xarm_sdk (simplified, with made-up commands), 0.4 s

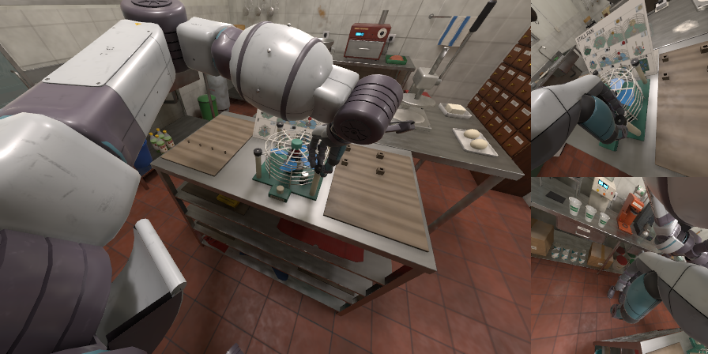R 620 -439 284, 0 0 -100, -100 9 0, 36, tips 21 30 153, 30 86 155, 6 86 155. L 618 224 144, 0 0 -100, -57 -82 0, 23, tips 22 -34 154, 30 -79 155, 6 -77 155. Base. Head 45 45. Camera 215 58 495, 50 50 -70, 71 -71 0
right.set_servo_cartesian([619.8, -439.2, 284.3, -179.9, 0.2, -95.0])
right.set_gripper_position(254)
right.move_thumb(21.4, 29.9, 152.9)
right.move_index(29.9, 85.7, 154.9)
right.move_middle(5.7, 85.8, 154.7)
left.set_servo_cartesian([618.2, 223.8, 144.4, -179.9, 0.2, -35.1])
left.set_gripper_position(167)
left.move_thumb(21.5, -34.0, 153.5)
left.move_index(30.2, -78.8, 155.0)
left.move_middle(6.1, -76.7, 155.5)
base.move(0.0, 0.0, 0.0)
head.move(44.9, 44.7)

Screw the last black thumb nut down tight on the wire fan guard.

right.set_servo_cartesian([619.7, -439.2, 284.4, -179.9, 0.2, -95.0])
right.move_thumb(20.7, 30.2, 153.0)
right.move_index(30.0, 85.8, 155.0)
right.move_middle(5.6, 85.6, 154.7)
left.set_servo_cartesian([617.7, 223.6, 143.8, -179.9, 0.3, -46.8])
left.set_gripper_position(31)
left.move_thumb(25.0, -69.4, 140.2)
left.move_index(29.1, -58.1, 146.8)
left.move_middle(6.0, -65.8, 149.6)
base.move(0.0, 0.1, 0.0)
head.move(44.8, 44.7)
